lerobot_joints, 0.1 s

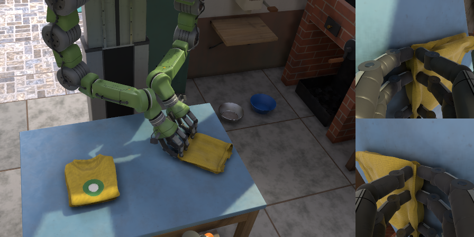R joints -42 -16 14 101 164 70 -23, 403 114 25, 43 46 -77, -55 -55 -63, 2, tips 18 -8 147, 18 10 147, -18 7 147, -18 -11 148. L joints -42 -47 30 107 -7 -104 -60, 326 191 24, 48 43 -77, 54 54 64, 0, tips 19 7 147, 18 -8 148, -18 -9 148, -18 9 148. Torso joints 734. Base. Camera 1256 -332 1096, -65 32 -68, 37 93 8
{"right_j1.pos": -42.3, "right_j2.pos": -16.3, "right_j3.pos": 14.0, "right_j4.pos": 101.0, "right_j5.pos": 163.9, "right_j6.pos": 70.1, "right_j7.pos": -23.0, "right_grip.pos": 2, "right_thumb_x.pos": 18.5, "right_thumb_y.pos": -8.2, "right_thumb_z.pos": 147.4, "right_index_x.pos": 18.4, "right_index_y.pos": 9.9, "right_index_z.pos": 147.3, "right_middle_x.pos": -18.4, "right_middle_y.pos": 6.9, "right_middle_z.pos": 147.1, "right_ring_x.pos": -18.4, "right_ring_y.pos": -11.4, "right_ring_z.pos": 147.7, "left_j1.pos": -42.3, "left_j2.pos": -46.8, "left_j3.pos": 30.1, "left_j4.pos": 106.5, "left_j5.pos": -7.4, "left_j6.pos": -103.8, "left_j7.pos": -59.7, "left_grip.pos": 0, "left_thumb_x.pos": 18.8, "left_thumb_y.pos": 7.0, "left_thumb_z.pos": 147.2, "left_index_x.pos": 18.4, "left_index_y.pos": -8.5, "left_index_z.pos": 147.9, "left_middle_x.pos": -18.4, "left_middle_y.pos": -8.6, "left_middle_z.pos": 147.5, "left_ring_x.pos": -18.4, "left_ring_y.pos": 8.9, "left_ring_z.pos": 147.7, "t1.pos": 733.9, "forward.pos": 0.0, "left.pos": 0.0, "turn_left.pos": 0.0}

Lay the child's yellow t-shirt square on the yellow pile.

{"right_j1.pos": -42.7, "right_j2.pos": -16.2, "right_j3.pos": 15.2, "right_j4.pos": 101.8, "right_j5.pos": 162.3, "right_j6.pos": 73.5, "right_j7.pos": -23.7, "right_grip.pos": 0, "right_thumb_x.pos": 18.5, "right_thumb_y.pos": 25.9, "right_thumb_z.pos": 124.8, "right_index_x.pos": 18.4, "right_index_y.pos": -35.7, "right_index_z.pos": 113.4, "right_middle_x.pos": -18.4, "right_middle_y.pos": -37.1, "right_middle_z.pos": 112.3, "right_ring_x.pos": -18.4, "right_ring_y.pos": 35.4, "right_ring_z.pos": 113.1, "left_j1.pos": -40.8, "left_j2.pos": -47.7, "left_j3.pos": 31.1, "left_j4.pos": 108.2, "left_j5.pos": -6.2, "left_j6.pos": -104.3, "left_j7.pos": -61.6, "left_grip.pos": 0, "left_thumb_x.pos": 18.8, "left_thumb_y.pos": -25.0, "left_thumb_z.pos": 124.9, "left_index_x.pos": 18.4, "left_index_y.pos": 37.5, "left_index_z.pos": 112.0, "left_middle_x.pos": -18.4, "left_middle_y.pos": 37.8, "left_middle_z.pos": 111.8, "left_ring_x.pos": -18.4, "left_ring_y.pos": -38.2, "left_ring_z.pos": 111.8, "t1.pos": 733.9, "forward.pos": 0.2, "left.pos": -0.2, "turn_left.pos": 0.0}
